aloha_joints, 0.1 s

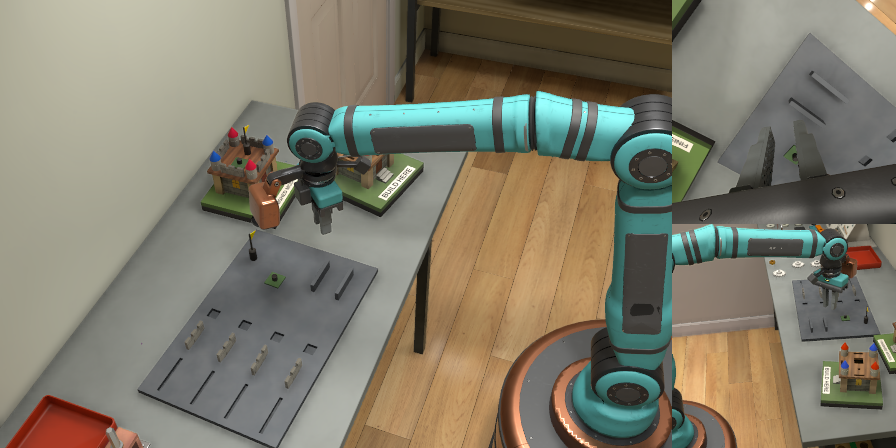R joints 6 4 96 0 80 -37, 692 -64 132, 0 0 -100, -52 86 0, 21. Camera 491 995 1214, 11 -69 -71, -99 -12 -4
[0.100, 0.066, 1.683, -0.001, 1.392, -0.643, 0.20]

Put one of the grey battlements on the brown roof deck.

[-0.002, 0.102, 1.670, 0.007, 1.367, -0.747, 0.20]
